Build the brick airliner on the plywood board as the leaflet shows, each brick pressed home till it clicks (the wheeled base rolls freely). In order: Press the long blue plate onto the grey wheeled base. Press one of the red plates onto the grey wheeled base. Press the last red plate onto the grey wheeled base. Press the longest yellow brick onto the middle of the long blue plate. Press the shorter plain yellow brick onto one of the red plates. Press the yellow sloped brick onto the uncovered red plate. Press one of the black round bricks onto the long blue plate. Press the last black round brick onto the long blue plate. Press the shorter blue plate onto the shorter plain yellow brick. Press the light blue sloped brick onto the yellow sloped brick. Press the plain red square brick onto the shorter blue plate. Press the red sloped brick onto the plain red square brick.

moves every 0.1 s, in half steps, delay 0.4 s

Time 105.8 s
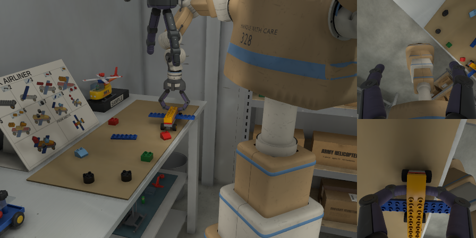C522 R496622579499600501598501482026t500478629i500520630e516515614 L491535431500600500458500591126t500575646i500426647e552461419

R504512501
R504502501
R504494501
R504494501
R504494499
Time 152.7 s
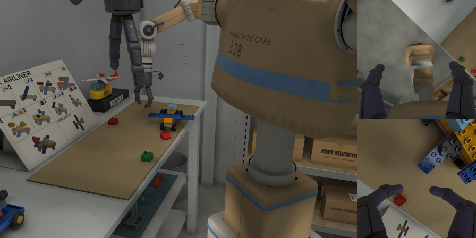C522 R460614569491599495546499411047t500468630i500531630e513516577 L477535391500600500458500591126t500575646i500426647e538461379

R472506495502540501500
R491500498501522502500
hold
hold
hold
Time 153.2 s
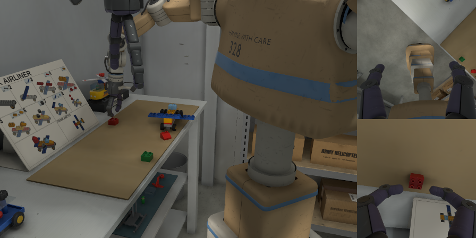C522 R434622566490599502479500402047t500468630i500531630e486518564 L477535391500600500458500591126t500575646i500426647e538461378

R504514501500500500500
R507530504
R505538505
R504534501500500500500
R504518499
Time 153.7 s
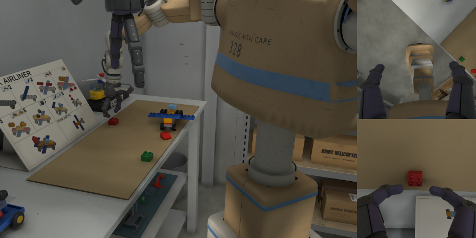C522 R432622566489599503469500405047t500468630i500531630e484519562 L477535391500600500458500591126t500575646i500426647e538461378

hold
hold
hold
hold
Rt500504500i500495500
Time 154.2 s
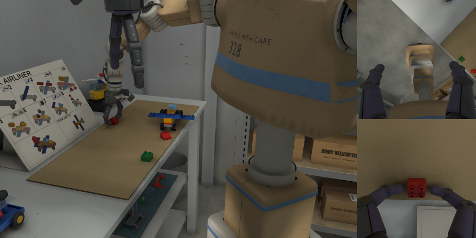C522 R433631567490599503469500405047t500468630i500531630e481523559 L477535391500600500458500591126t500575646i500426647e538461378

hold
Rt500504500i500495500
Rt500505500i500495500
Rt500505500i500495500
Ri500495500
Rt500502500i500495501
